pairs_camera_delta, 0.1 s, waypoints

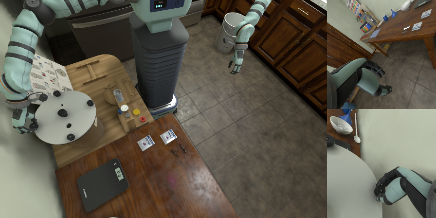R -547 74 625, -7 43 90, -30 85 -43, 15, tips 1 24 103, 18 48 104, 2 55 105. L 397 -233 867, -8 43 90, -12 -90 42, 32, tips 13 -17 104, 17 -61 105, 3 -62 105. Base. Camera 868, 7 -44 -90

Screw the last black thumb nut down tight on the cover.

R: position x=-4 y=-1 z=-2 rotation rx=-0.1 ry=+1.1 rz=+2.4 grip=-15 thumb thumb_x=+22 thumb_y=+46 thumb_z=-30 index index_x=-2 index_y=-23 index_z=-13 middle middle_x=+3 middle_y=-21 middle_z=-10 | L: position x=-1 y=-1 z=+0 rotation rx=+0.0 ry=+0.1 rz=+0.0 grip=+1 thumb thumb_x=+0 thumb_y=+0 thumb_z=-1 index index_x=+0 index_y=+0 index_z=+0 middle middle_x=+0 middle_y=+0 middle_z=+0 | base forward=+0 left=+0 turn_left=+0.0
